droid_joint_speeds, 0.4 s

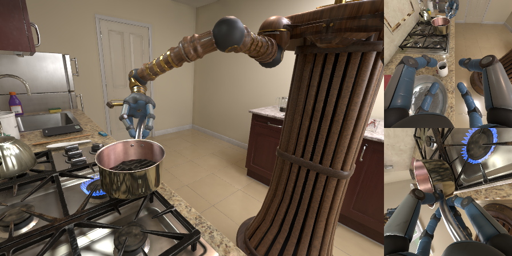R joints -15 97 114 88 115 101 -90, 792 -314 1114, 32 66 -68, -87 -8 -49, 17, tips 0 -28 178, 8 -1 177, -2 9 178, -26 1 178. L joints 18 106 137 53 -97 -115 -5, 762 464 1244, 5 -87 -50, -68 -39 62, 79, tips 0 50 179, 49 0 179, 0 -49 179, -50 0 179. Torso joints 454. Camera 1064 300 1353, -62 -73 -30, -77 64 3

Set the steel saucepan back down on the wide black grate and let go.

[0.47, -0.13, 0.04, -0.62, 0.00, -0.01, 0.14, 0.99, 0.000, 0.000, 0.000, 0.000, 0.000, 0.000, 0.000, 0.000, 0.000, 0.000, 0.000, 0.000, 0.00, 0.02, 0.01, 0.01, -0.02, 0.00, 0.00, 0.60, 0.000, 0.000, 0.000, 0.000, 0.000, 0.000, 0.000, 0.000, 0.000, 0.000, 0.000, 0.000, -0.009]
